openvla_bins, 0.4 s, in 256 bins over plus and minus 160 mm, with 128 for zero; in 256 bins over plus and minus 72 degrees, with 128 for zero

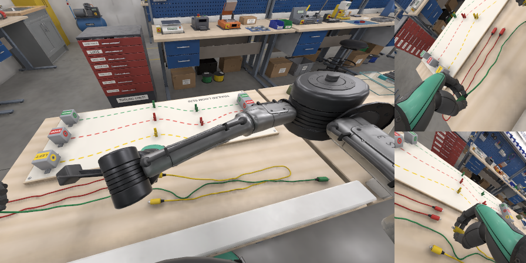R -118 119 413, -1 69 73, -4 -73 69, 10, tips 14 33 124, 23 58 125, 6 58 125, -10 42 56, -22 42 51. L -469 178 332, -3 85 52, -12 52 -85, 8, tips 16 -35 125, 24 -57 125, 7 -58 125, -10 -43 56, -22 -41 51. Base. Head 0 42. Camera 472, 0 -69 -73

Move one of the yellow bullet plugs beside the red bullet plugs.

121 116 171 128 138 138 0 128 128 128 128 128 128 128 128 128 128 128 128 128 128 128 128 128 128 128 128 128 0 128 128 128 128 128 128 128 128 128 128 128 128 128 128 128 128 128 128 128 128
